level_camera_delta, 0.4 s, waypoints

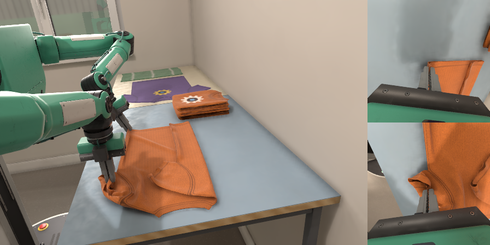R -237 398 583, 0 100 0, 99 0 13, 3. L -255 401 912, 40 91 9, 91 -41 8, 3. Base. Camera 428, -4 40 92, 100 9 0

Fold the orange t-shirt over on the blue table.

R493481496500500503497 L502495500498499505497
